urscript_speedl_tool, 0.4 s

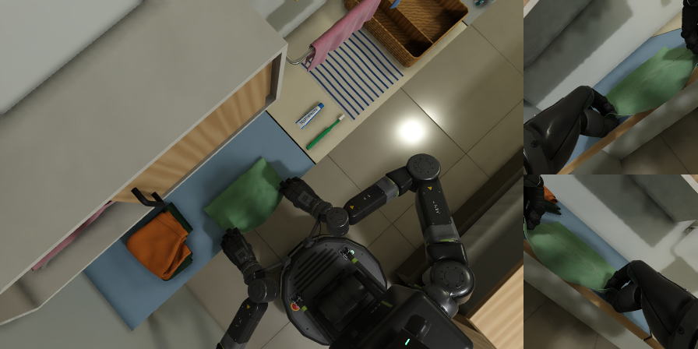R 82 1158 83, -31 91 26, -71 -41 58, 0, tips 14 45 122, 21 55 125, 4 55 125, -13 51 121, -28 53 109. L -81 1158 -60, -24 91 33, 52 41 -75, 0, tips 16 -44 122, 21 -57 125, 4 -55 124, -13 -51 122, -27 -53 109. Base. Camera 1179, 0 99 12, 100 0 0

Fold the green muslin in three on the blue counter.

speedl(in_tool([0.001, -0.006, -0.018, 0.03, 0.00, 0.00]), a=5) # right
rq_move(255) # right
set_thumb([0.000, 0.000, 0.000]) # right
set_index([0.000, 0.000, 0.000]) # right
set_middle([0.000, 0.000, 0.000]) # right
set_ring([0.000, 0.000, 0.000]) # right
set_little([0.000, 0.000, 0.000]) # right
speedl(in_tool([0.000, 0.008, -0.020, -0.03, 0.01, 0.00]), a=5) # left
rq_move(255) # left
set_thumb([0.000, 0.000, 0.000]) # left
set_index([0.000, 0.000, 0.000]) # left
set_middle([0.000, 0.000, 0.000]) # left
set_ring([0.000, 0.000, 0.000]) # left
set_little([0.000, 0.000, 0.000]) # left
set_base([0.000, 0.000, 0.000])
